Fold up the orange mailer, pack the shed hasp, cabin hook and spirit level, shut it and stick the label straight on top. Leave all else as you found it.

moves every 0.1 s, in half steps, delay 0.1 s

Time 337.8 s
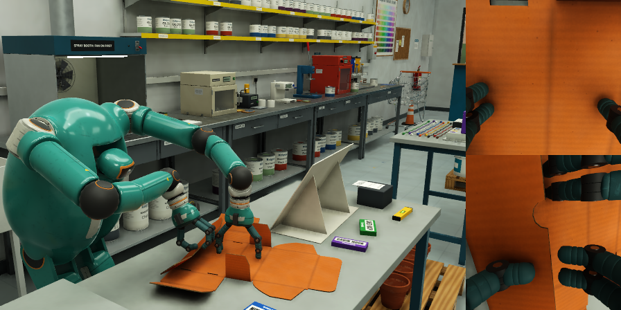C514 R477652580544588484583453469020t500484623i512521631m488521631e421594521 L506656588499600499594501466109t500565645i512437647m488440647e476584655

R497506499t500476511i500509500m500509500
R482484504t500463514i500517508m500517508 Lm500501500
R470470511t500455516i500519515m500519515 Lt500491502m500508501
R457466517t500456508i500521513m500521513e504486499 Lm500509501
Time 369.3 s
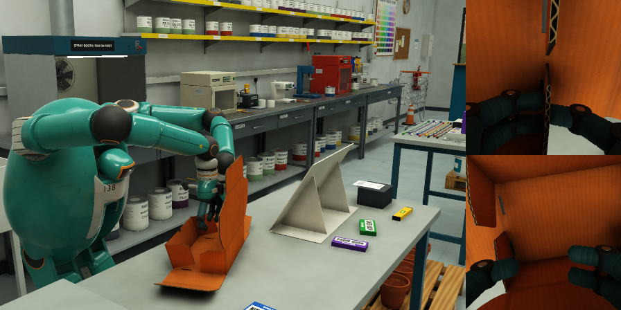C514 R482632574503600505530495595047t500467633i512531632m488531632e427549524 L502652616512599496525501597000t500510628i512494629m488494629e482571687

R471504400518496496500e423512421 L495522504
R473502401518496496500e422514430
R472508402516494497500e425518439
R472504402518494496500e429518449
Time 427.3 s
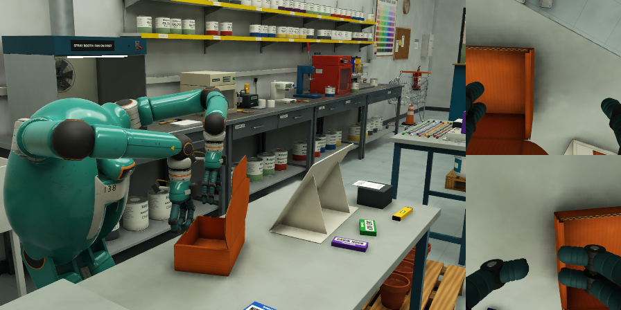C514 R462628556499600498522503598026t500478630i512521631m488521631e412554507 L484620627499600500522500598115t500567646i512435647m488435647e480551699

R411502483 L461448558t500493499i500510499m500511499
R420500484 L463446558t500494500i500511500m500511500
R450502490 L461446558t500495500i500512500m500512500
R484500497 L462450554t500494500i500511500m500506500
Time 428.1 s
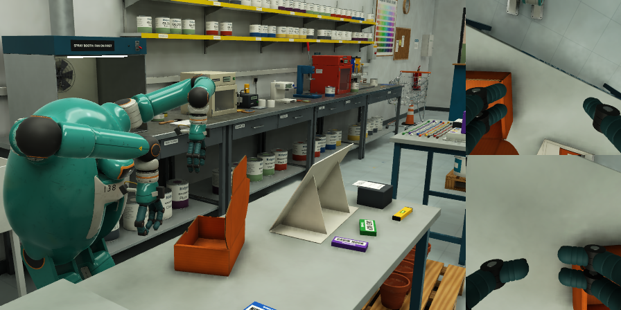C514 R443628553499600498522502598026t500478630i512521631m488521631e396551498 L471602646499600500522500598076t500549646i512455647m488455646e468541721

R498500501 Lt500501500i500501500m500501500
Lt500498500
L500498500t500491500i500505500m500506500
Lt500498500i500499500m500499500
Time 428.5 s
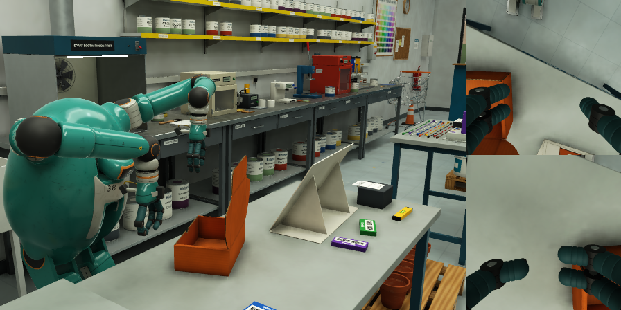C514 R443628553499600498522502598026t500478630i512521631m488521631e396551498 L471602646499600500522500598071t500545646i512458647m488458646e468541720

hold
hold
Lt500501500 B500501499
B500502497
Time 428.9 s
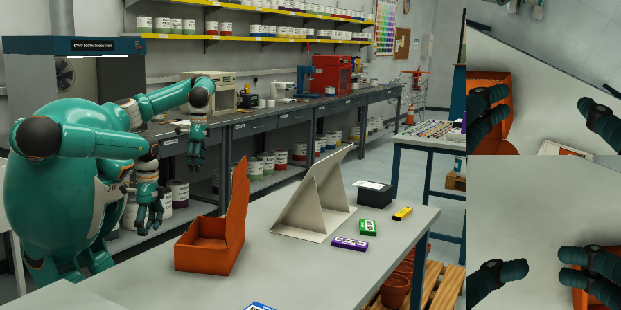C514 R443628553499600498522502598026t500478630i512521631m488521631e396551498 L471602646499600500522500598069t500544646i512458647m488458646e468541720

B500505494
B500508490
B499511486
B499514483
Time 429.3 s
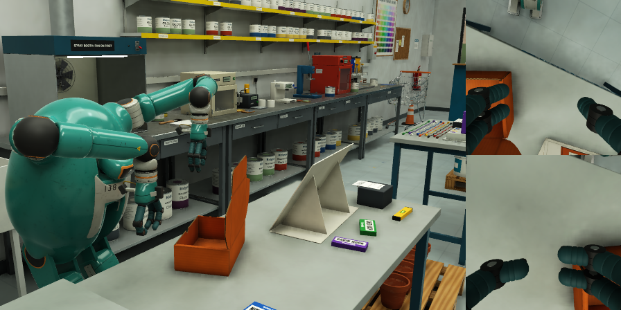C514 R442628553499600498524502597026t500478630i512521631m488521631e395551499 L472602646499600501524500597069t500544646i512458647m488457646e471541720

B500516479
B500518476
B499521473
B499523471
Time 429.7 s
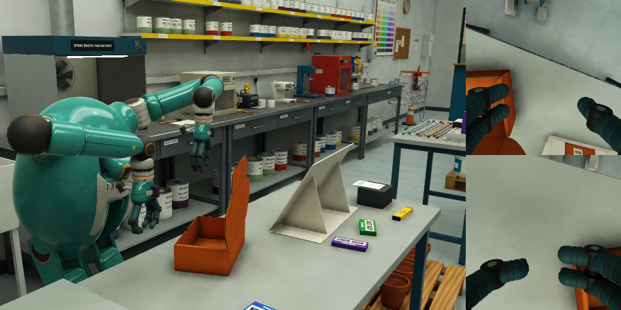C514 R439628556499600498531502595026t500478630i512521631m488521631e389551505 L475602646499600501531500595069t500544646i512458647m488457646e478541721

B500525468
B500527465
B500529463
B500531460
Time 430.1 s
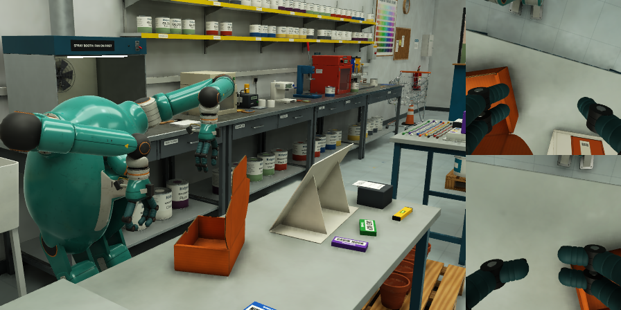C514 R435628560499600498540502592026t500478630i512521631m488521631e380551514 L480602647499600501540500592069t500544646i512458647m488457646e490541720

B499533458
B499534456
B500535455
B500536453
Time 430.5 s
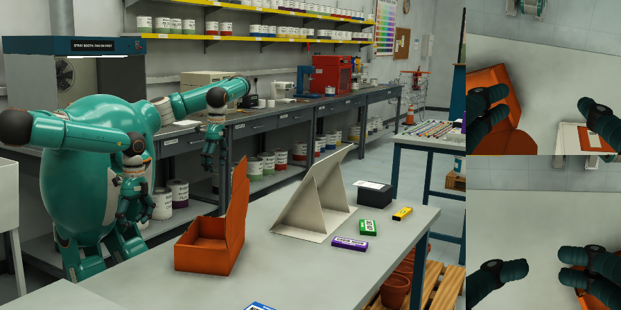C514 R430628568498600498554502584026t500478630i512521631m488521631e368551531 L488602646499600501554500584069t500544646i512458647m488457646e511541717

B500537453
B500538451
B500538451
B500539450
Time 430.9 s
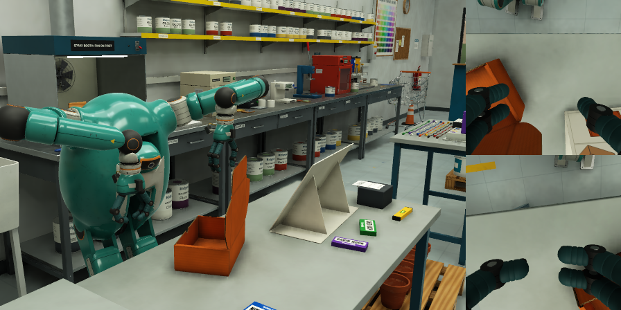C514 R427628574498600498564502577026t500478630i512521631m488521631e361551544 L494602644499600501564500577069t500544646i512458647m488457646e524541712

B500540449
B500540449
B500539450
B500539450
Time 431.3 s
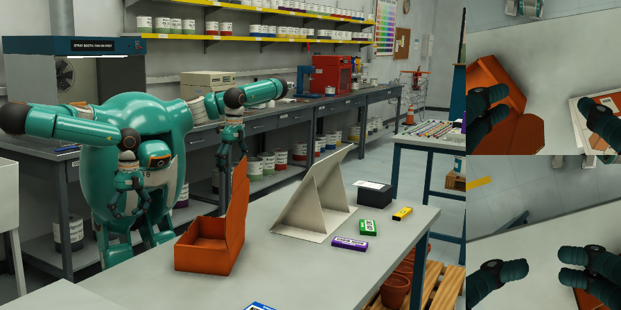C514 R424628583498600499575502566026t500478630i512521631m488521631e355551563 L502602642499600501575500566069t500544646i512458647m488457646e541541704

B500538451
B500536453
B500536454
B500535455
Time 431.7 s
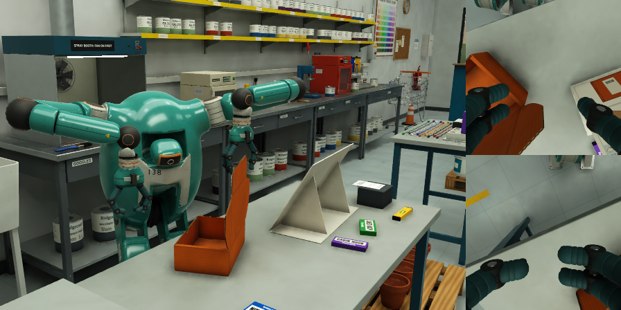C514 R422628592498600499585502552026t500478630i512521631m488521631e351551587 L509602637499600501585500552069t500544646i512458647m488457646e560541690

B499534456
B499532459
B500531461
B500529462
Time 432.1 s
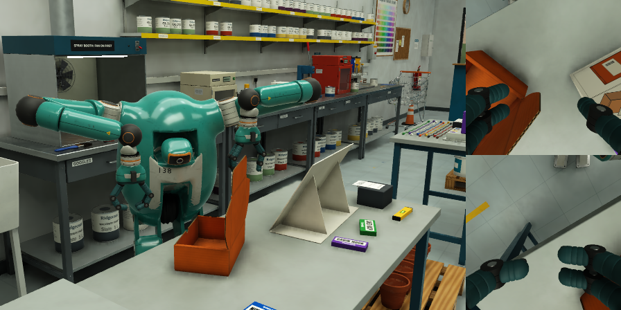C514 R422628599498600499591502542026t500478630i512521631m488521631e350551600 L513602634500600501591500542069t500544646i512458647m488457646e569541682

B500527464
B499525468
B499523471
B500521474
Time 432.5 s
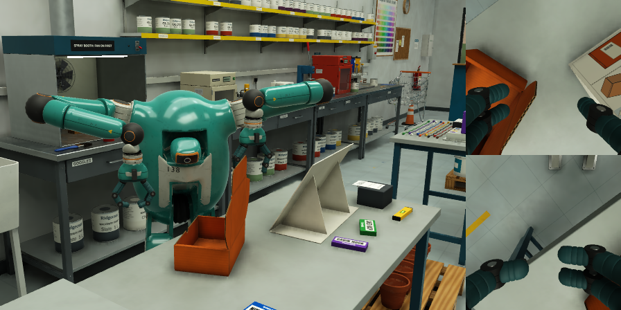C514 R423628604498600500595502532026t500478630i512521631m488521631e352551614 L517602630500600501595500532069t500544646i512458647m488457646e578541671

B500519476
B499516479
B499513483
B500510487
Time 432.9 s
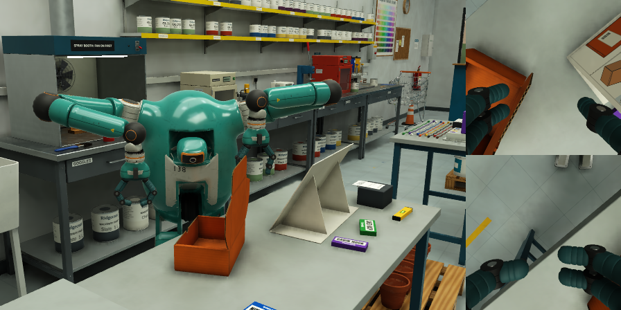C514 R424628608497600500597502526026t500478630i512521631m488521631e353551623 L519602627500600501597500526069t500544646i512458647m488457646e583541664

B500508490
B500505493
hold
hold
